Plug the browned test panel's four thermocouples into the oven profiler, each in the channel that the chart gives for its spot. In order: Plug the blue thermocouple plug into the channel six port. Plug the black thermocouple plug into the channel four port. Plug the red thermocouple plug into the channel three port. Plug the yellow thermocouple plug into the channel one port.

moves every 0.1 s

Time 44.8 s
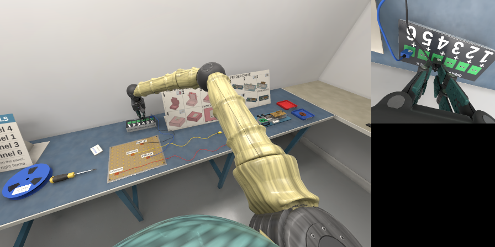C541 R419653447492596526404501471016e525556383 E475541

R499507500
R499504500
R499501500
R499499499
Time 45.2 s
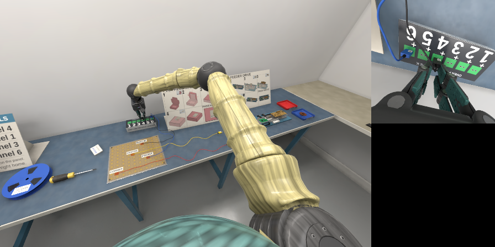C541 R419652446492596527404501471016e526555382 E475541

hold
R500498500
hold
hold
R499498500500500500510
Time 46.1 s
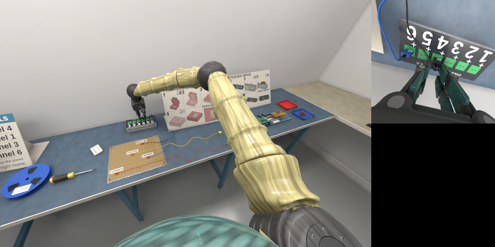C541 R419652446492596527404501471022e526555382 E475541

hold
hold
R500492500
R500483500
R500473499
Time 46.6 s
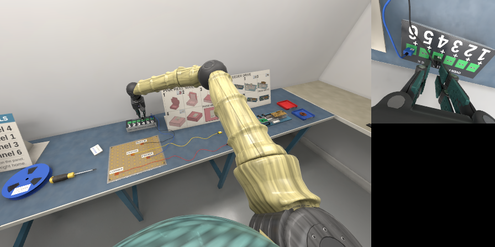C541 R419649446492596527404501471022e527553382 E475541

R503468496501501501500
R513467488502504501500
R525470478502508500503
R534482471503511500503
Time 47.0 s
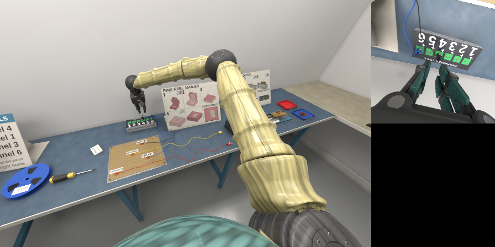C541 R425635441493595530403500476022e535542380 E475541

R539496466504512501500
R542503465504513501500
R544504465504513500500
R543503465504513499500
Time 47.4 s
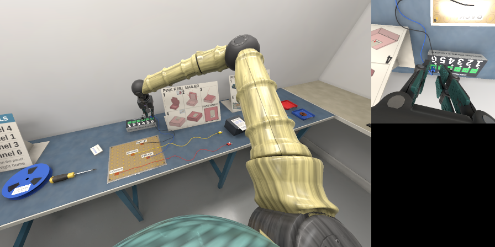C541 R442635427498593537400499495025e550531377 E475541

R542504464503514499500
R542504464503514499503
R542504464504513499504e525489493
R543504464504513499500e523491493
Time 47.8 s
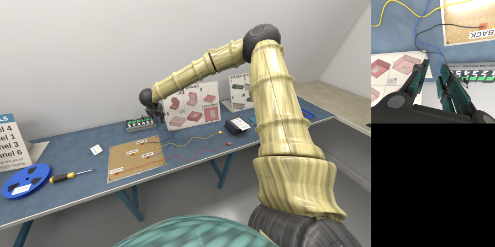C541 R460636412506590543401499514029e562525374 E475541

R543504464504514498500e521492493
R542503465504514498500
R541503464504513498500
R543503464503514498500
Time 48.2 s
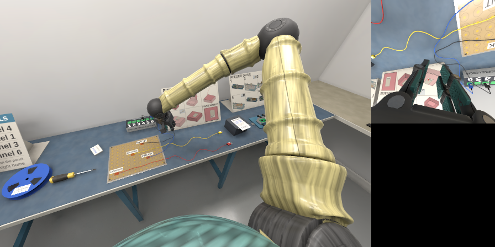C541 R478637396515587547405499533029e571521370 E475541

R543504464503514497504
R542504465503513497500e513498495
R542504465504514497500e515500496
R544504467504514497500e515500496
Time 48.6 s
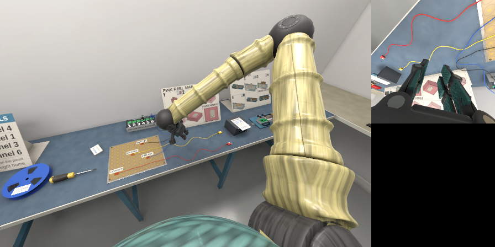C541 R497638381527584548414499551033e578520368 E475541

R546505471503514496500e516501496
R549508483503515496500e521505496
R552511496503515496500e527508495
R553512508503515496500e531510494
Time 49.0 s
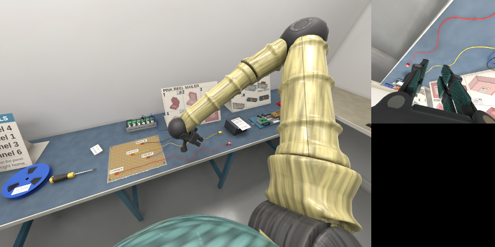C541 R517641374540580545426500567033e588521365 E475541

R552513515503514496500e532515494
R550513518503514496500e532515493
R550513518503514495500e530514492
R551513518503513495500e529514491
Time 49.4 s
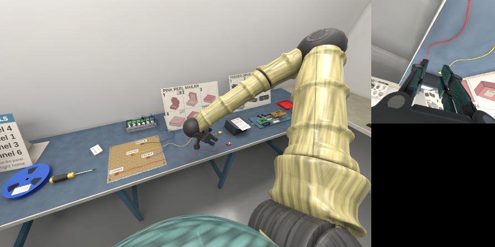C541 R539647381553575539441500581033e603528362 E475541

R549513518503513496500e528514491
R546515517502513496500e523514493
R540518514501512497500e519515495
R530517511501509498500e513513497
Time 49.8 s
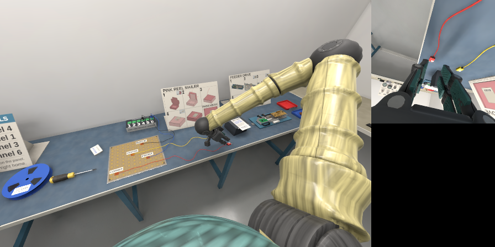C541 R559653387563572530457500590033e613534358 E475541

R522514507501506498500e508510499
R515511505500505499500
R510509504500504500500
R506507502
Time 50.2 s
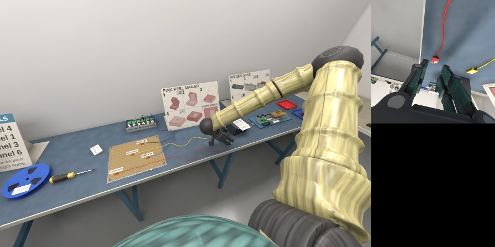C541 R566658390566571525464500593033e616537358 E475541

R504505501500501500500
hold
R501500500
hold
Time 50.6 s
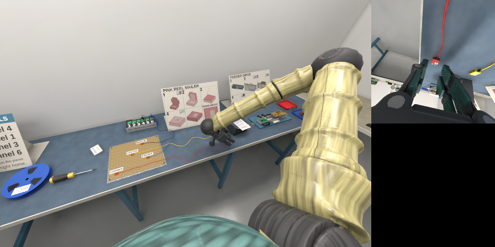C541 R567660390566571524465500594033e617538358 E475541

hold
hold
R503503501
R506506502
R507507502
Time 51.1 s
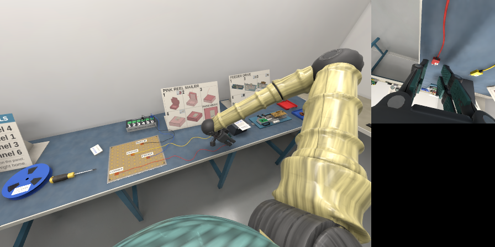C541 R569661391566571524465500594033e618539358 E475541

R506506502
R504505501
R503503501
R502502501
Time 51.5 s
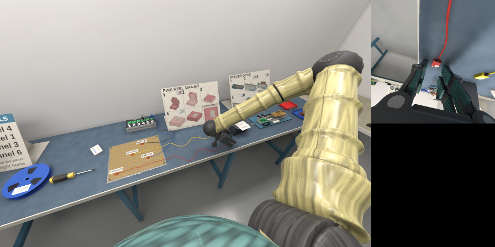C541 R571664392566571524465500594033e619540357 E475541

R501501500
hold
R500500500501500499482
hold
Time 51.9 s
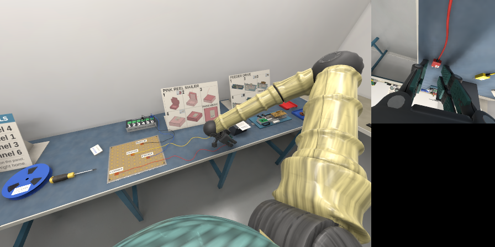C541 R572664392566571525465500594032e618540358 E475541

R499499500500500500500
hold
R500499499500500500497
hold
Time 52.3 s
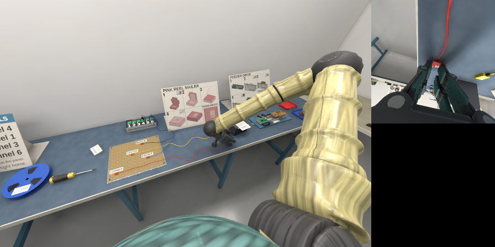C541 R572664392566571525465500594016e618540357 E475541

hold
hold
R495491498499498501500
R490480497499495502500
R484472494499492503500e511489487
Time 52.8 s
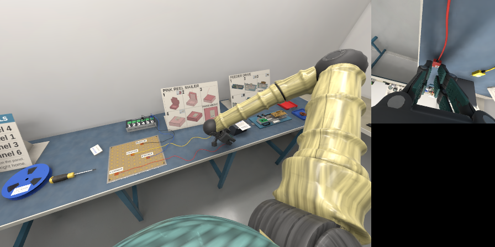C541 R570660391564572526462500592016e620538355 E475541

R477470491498491504500
R466473487498489505500
R457478485497487505500
R451484482496487505500e480486508
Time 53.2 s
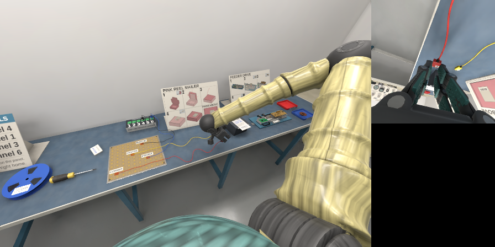C541 R556649386554577534447500585016e620532353 E475541

R449488481496488505500e475488512
R449491481496488505500e472489513
R449491481496488505500e471488512
R449490482495488505500e470488511
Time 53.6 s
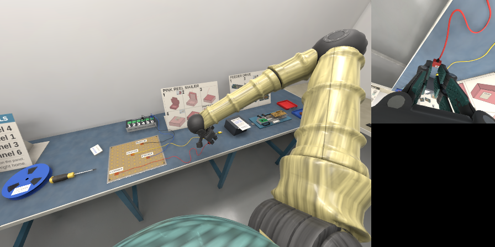C541 R534644379542582538433500574016e608526358 E475541

R448490482495487505500e469488511
R448492485495487505500e468489511
R447493490494487505500e468491510
R446495502493487505500e470495510
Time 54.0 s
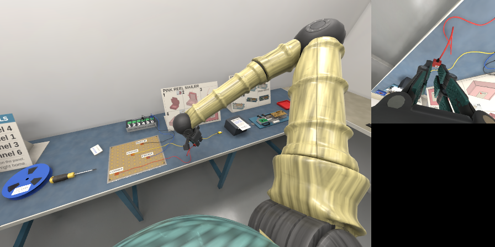C541 R512640372529588538420500560016e593521363 E475541

R447498514493487504500e472500511
R450500522494487504500
R451501526494487504500
R451500527494487504500
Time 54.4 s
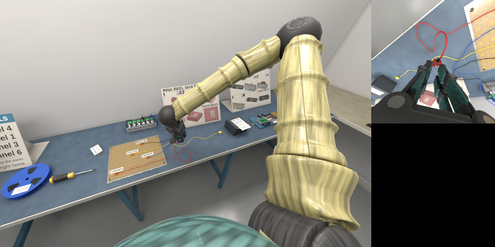C541 R490640380518592534410501543016e581521367 E475541

R452501527494488503500
R451501528494488503500e474511512
R451502528494487503500e474514512
R452502528494487503500e472514511
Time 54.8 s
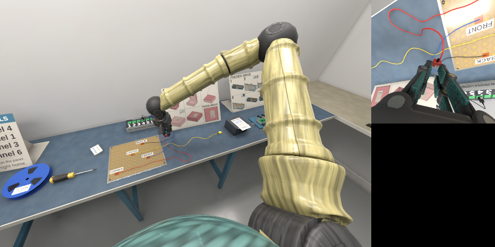C541 R470640392509596528404501526016e569525372 E475541

R452501527494487502500e470515511
R451500527494488502500
R451501527494488502500
R451502527494487501500
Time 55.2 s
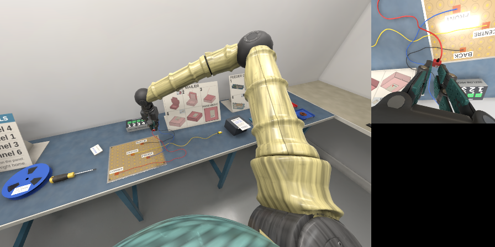C541 R449640403502598519400501508016e555531377 E475541

R452502527494487501500
R452501527494488501500
R453502527494488500500
R458508526494488500500
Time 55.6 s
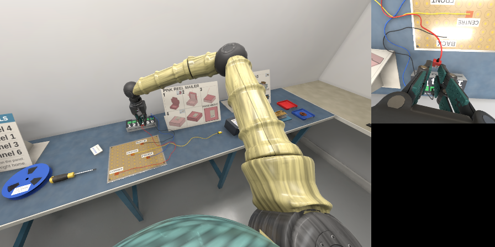C541 R429640415500600510401501489016e538540380 E475541

R465515524494488500500
R477519519496490500500
R487520514497493500500
R494517509498495500500
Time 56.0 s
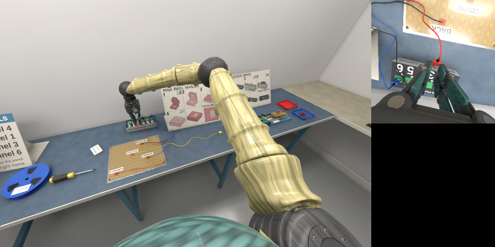C541 R418647423500600502403500475016e526552381 E475541

R497513505499497500500
R498509503500498500500
R499507502500498500500
R501504501
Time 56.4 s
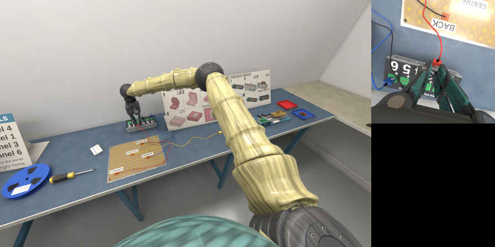C541 R417652425500600500404500471016e524556382 E475541

hold
hold
hold
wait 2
R500500500
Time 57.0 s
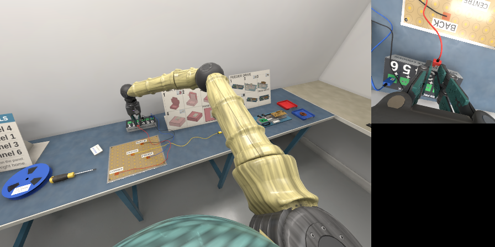C541 R417652425500600500404500471016e524556382 E475541

hold
hold
R499504503
R498507507
R498504507504500501500
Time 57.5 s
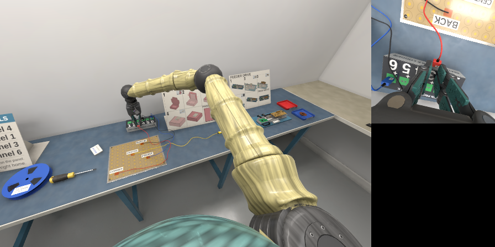C541 R417654427500600501404500471016e523558382 E475541

R498497506508500502500
R498493505511500503500
R498494506512500504500
R498497506512500504500
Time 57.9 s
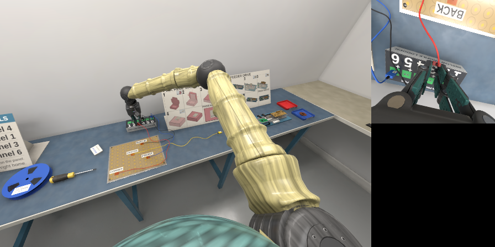C541 R416652429495599516404500471017e525553382 E475541

R498497505511500504500
R499497503507500502500
R500496501503500501490
R500493500
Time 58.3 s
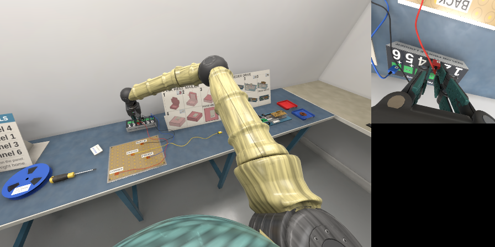C541 R416651430492597525404500470016e526549381 E475541

R500491501
R498492505
R496496511
R494500518
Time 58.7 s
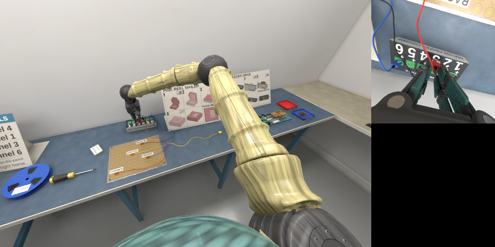C541 R415648433492597524404500470016e526549381 E475541

R493502521
R494502519
R495501514
R497501510
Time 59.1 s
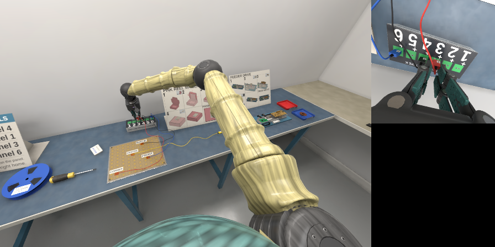C541 R413649441492597524404500470016e522553381 E475541

R498500507
R498500505
R499500504
hold
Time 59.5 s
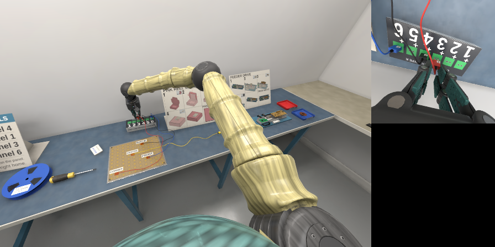C541 R412649443492597525404500471016e520554381 E475541

hold
hold
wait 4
R499500499501500500500
hold
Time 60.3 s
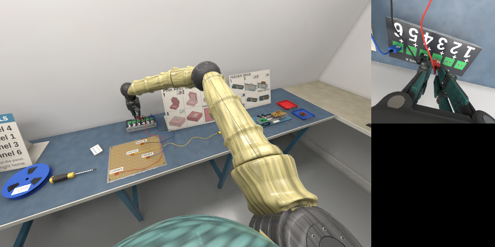C541 R412650443492596525404500470016e520554381 E475541

R499502499501500500500
R499503500
R500504500
R500504500
